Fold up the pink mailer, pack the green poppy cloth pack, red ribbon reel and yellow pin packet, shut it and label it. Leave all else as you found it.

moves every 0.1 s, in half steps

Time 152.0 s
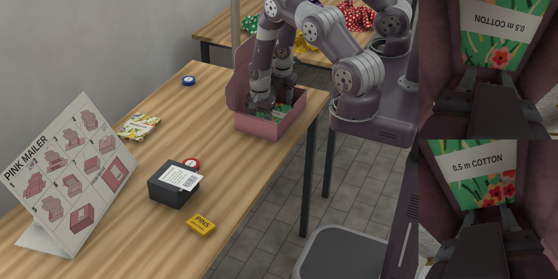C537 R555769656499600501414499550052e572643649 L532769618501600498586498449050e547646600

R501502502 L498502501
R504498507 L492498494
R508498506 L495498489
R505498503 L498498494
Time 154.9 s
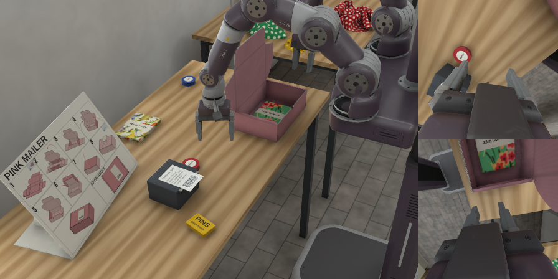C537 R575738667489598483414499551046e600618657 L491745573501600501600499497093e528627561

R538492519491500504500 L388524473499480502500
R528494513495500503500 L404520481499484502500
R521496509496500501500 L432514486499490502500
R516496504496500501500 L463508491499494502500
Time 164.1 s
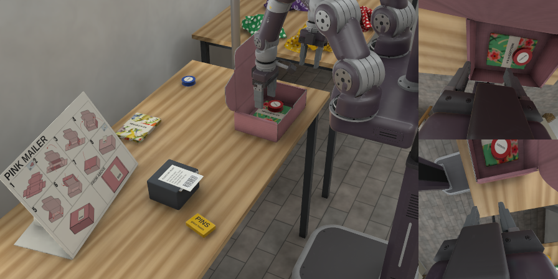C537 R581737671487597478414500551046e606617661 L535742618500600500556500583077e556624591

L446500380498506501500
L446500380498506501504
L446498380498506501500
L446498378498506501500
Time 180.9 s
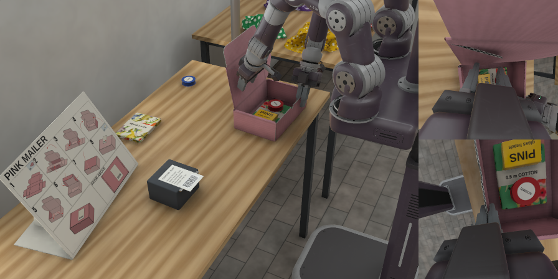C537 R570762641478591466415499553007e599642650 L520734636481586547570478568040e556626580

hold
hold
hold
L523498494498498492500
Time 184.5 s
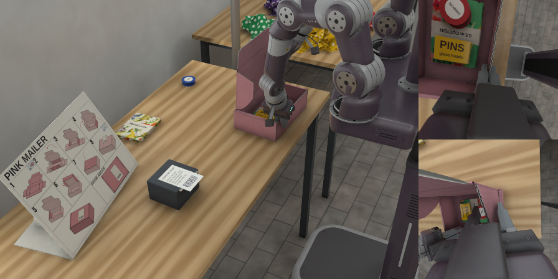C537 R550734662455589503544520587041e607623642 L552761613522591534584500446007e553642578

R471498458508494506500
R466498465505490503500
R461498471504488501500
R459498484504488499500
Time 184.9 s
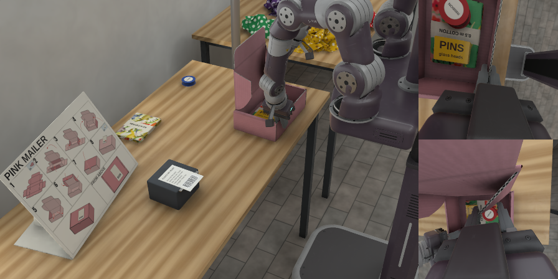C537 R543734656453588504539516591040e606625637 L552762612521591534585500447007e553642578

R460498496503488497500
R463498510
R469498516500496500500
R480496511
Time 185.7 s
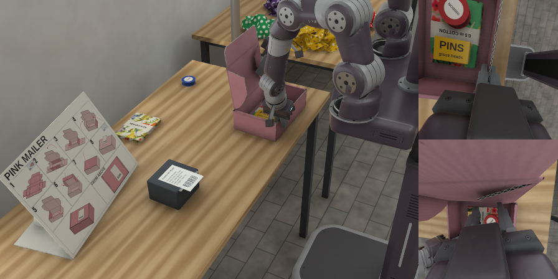C537 R535734658454589503535515593040e597625641 L552762612521591534584500446007e554642578

hold
R498498501
hold
hold
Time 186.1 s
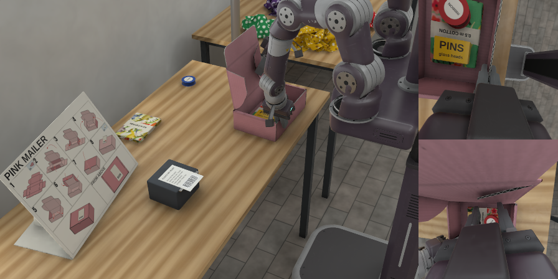C537 R534734659454589503535515593040e597625641 L552762612521591534584500446007e554642578

hold
R498500501
hold
R498498501
R501498498
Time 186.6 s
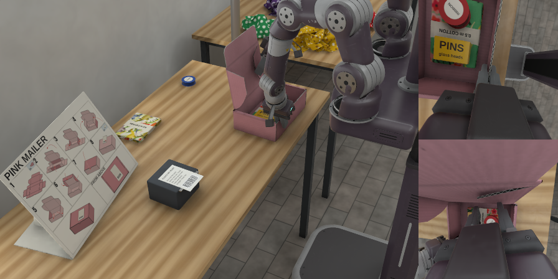C537 R534734659454589503535515593040e596625641 L552762612521591534584500446007e554642578

R516498483495504495500
R536496470487508489500
R557496465485506481500
R572498465485502473500
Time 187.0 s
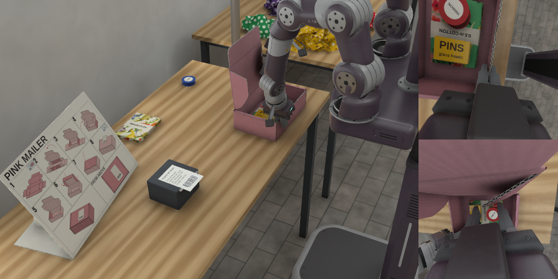C537 R541733654461592499539518590040e595620641 L552762612521591534584500446007e554642578

R579500463483500467500
R575496464487496466500
R547472475500474477500
R517446485516448490500
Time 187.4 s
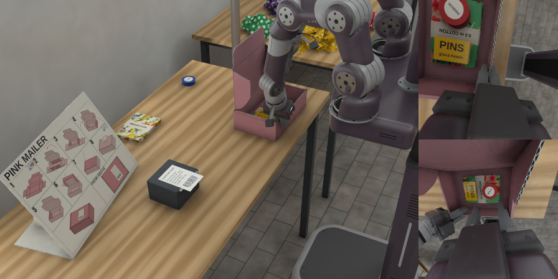C537 R554731648480598491536516592040e591610642 L552762612522591534584500446007e554642578

R499428490524432498500
R492420492527424501500
R486416495529420501500
R481416499531420498505
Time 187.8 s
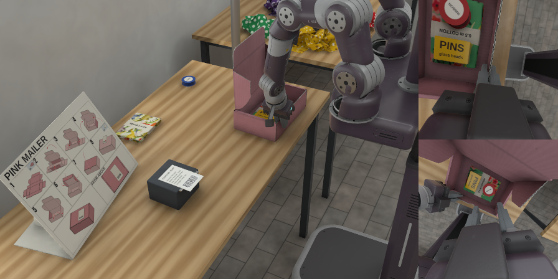C537 R552715647482598500484497599040e600601634 L552762612522591534584500446007e553642578

R472416503530422496500
R465420507531422494505
R457422511531422494500
R450428515531426494505
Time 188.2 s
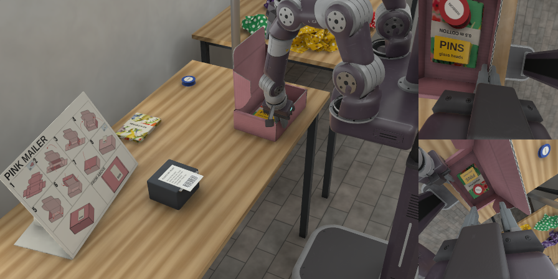C537 R544698648482598512433479571050e607597629 L552762612522591534584500446007e553642578

R441454526526450497500
R435486535519476503495
R448516532517494508500
R471538522518502514500
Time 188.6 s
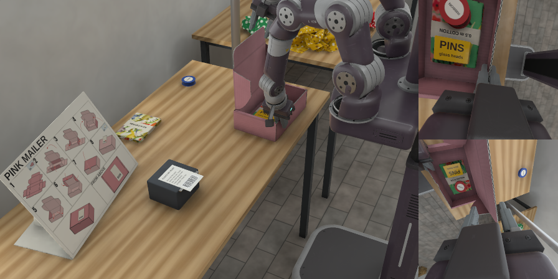C537 R532693654477595523419469549050e602599630 L552762612522591534584500446007e553642578

R494544508521504519500
R509540496520504522482
R521534486517502525500
R527526483515502525480e500498484
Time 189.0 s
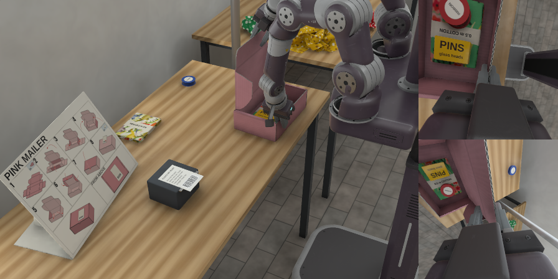C537 R532702654464586537426450545032e600600627 L552762612522591534584500446007e553642578

R523516484514500523500
R512524491513500519493
R501524498507498511494
R498512501502500501520
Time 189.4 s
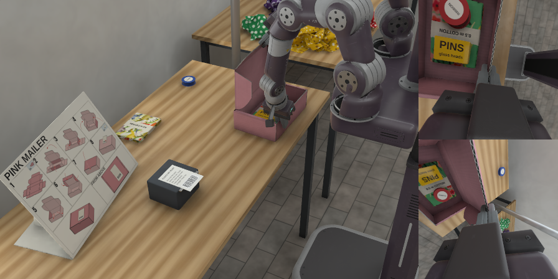C537 R536703652451576544435435540007e601601625 L552761612522591535584501446007e553642578

R502494499496500491500
R504476499491500482531
R501460502486498479500
R497450503482498480500
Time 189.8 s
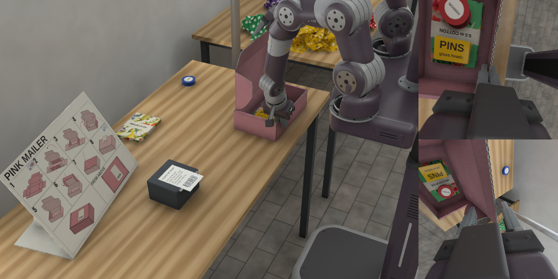C537 R536699652459582539429444543058e604597626 L552762612522591534584500446007e553642578

R486448508479496481527
R469452516476496477500
R455458524473494476505
R449476526472494478500
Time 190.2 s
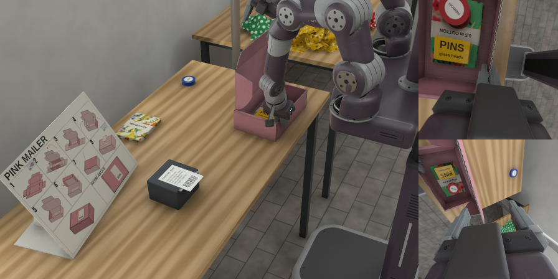C537 R531689655471592526422461548090e603597630 L552762612522591534584500446007e553642578

R455492524475494484500
R474500513
R494500502496500499500
R503498497
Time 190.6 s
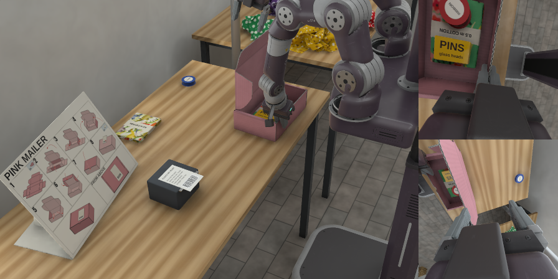C537 R523688659480597512417476551090e596602635 L552762612522591534584500446007e553642578

hold
R502502501
R506514500502502499500
R512522499
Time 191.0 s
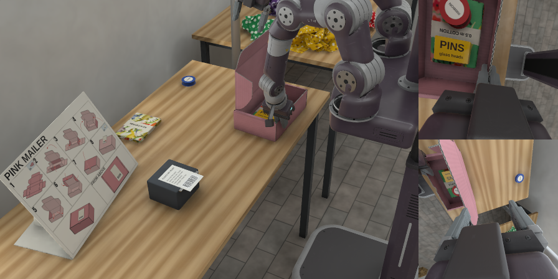C537 R524689659480597513417476551090e595602635 L552762612522591534584500446007e553642578

R510520497
R504514499
R502512499
R505510497
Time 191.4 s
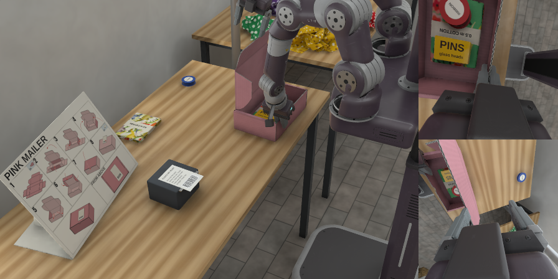C537 R524692659480597513418476551090e595602635 L552762612522591534584500446007e553642578

R513512493
R520514489
R527522485499500498500
R532530481498500499500
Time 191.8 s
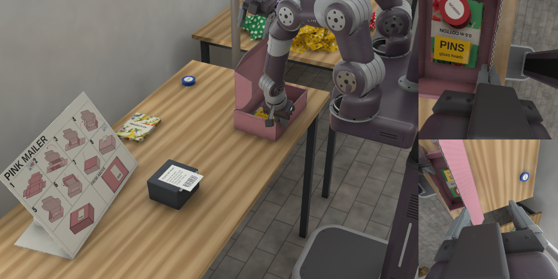C537 R528694657481597513417477551090e596601634 L552762612522591534584500446007e553642578

R530540482498500499500
R527546485499500496500 L502500499500500500522
R520552489497500495500 L501494498
R513554493496500493500 L501478498500500500518
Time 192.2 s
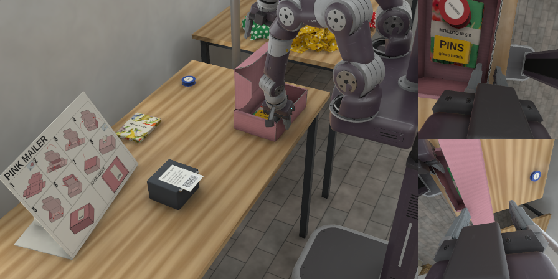C537 R533703653484598510417481552090e595602634 L552761612522591534584500446029e553642578

R505554497496500491500 L502448499
R499552502494500491497 L496424493500498500504
R495548503494500491500 L481420466498500501500
R500542500493500489500 L465428437496500501505
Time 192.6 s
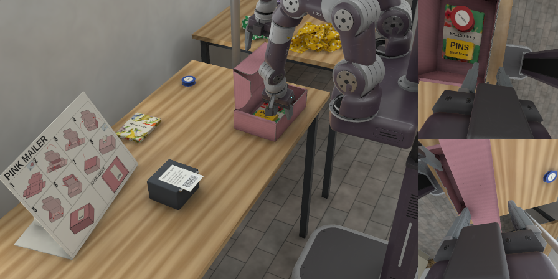C537 R534714654492600505416490553087e587608637 L550748609521592534584501447043e555630573

R518526489496500491500 L448446412493500504500
R536514478499500498468 L435458399488498509521
R548512471507500513500 L425458395479494522500
R556522467513500519500 L425454402471490532519
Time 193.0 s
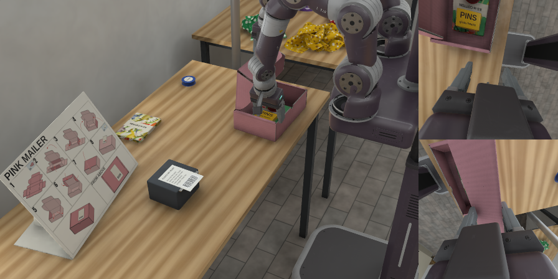C537 R539719650492600505416491553056e588608636 L537738590513595527585503448069e553618561

R561538464510500514500 L431454417468490535500
R557546465504500507500e501500489 L439460433469492533506e487442505
R534534479e490506492 L456474456477494524500e486468510
R513514493 L476486477489496515500
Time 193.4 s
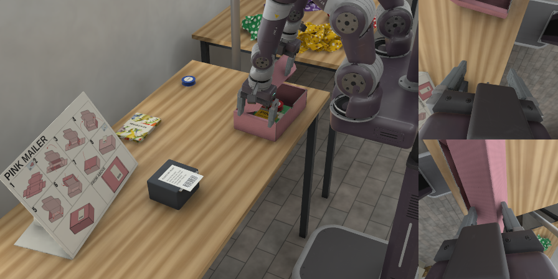C537 R550726643485598509417482553056e589606632 L525729576491599509587512452094e553607559

Re498502501 L489494490e487488507
L498498494
L501500498498500501500
hold
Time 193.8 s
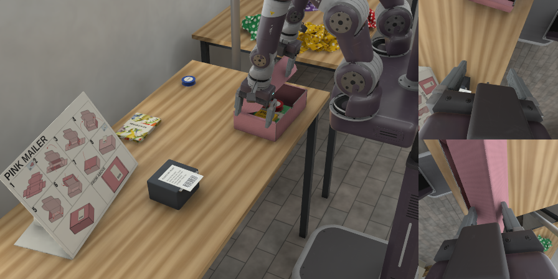C537 R550726643485598509417483553056e589607632 L523729575488599507587514452094e551606560

hold
hold
hold
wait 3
R513524495499500498500
